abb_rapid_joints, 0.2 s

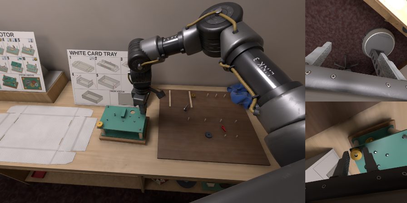R joints 99 10 -117 87 -66 11 108, 552 -109 114, 0 0 -100, -86 52 0, 32. L joints 4 123 4 139 -68 27 145, 295 459 312, 0 0 -100, 0 -100 0, 110. Torso joints 755. Base. Head -17 48. Camera 125 -22 649, 64 -19 -75, -29 -96 0
T_ROB_R: MoveAbsJ [99.3,10.1,-116.9,87.0,-65.5,10.7,107.9], vmax, fine, tool0;
T_ROB_R: g_MoveTo 32.0;
T_ROB_L: MoveAbsJ [3.7,123.2,4.4,139.2,-68.3,27.0,144.7], vmax, fine, tool0;
T_ROB_L: g_MoveTo 110.0;
Set_torso [755.5];
Set_base [0.0,0.0,0.0];
Set_head [-16.9,48.2];

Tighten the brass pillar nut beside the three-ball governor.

T_ROB_R: MoveAbsJ [101.9,8.8,-122.0,88.0,-60.6,12.8,82.0], vmax, fine, tool0;
T_ROB_L: MoveAbsJ [3.7,123.1,4.3,139.2,-68.3,26.8,144.7], vmax, fine, tool0;
Set_torso [756.5];
Set_head [-16.9,48.3];
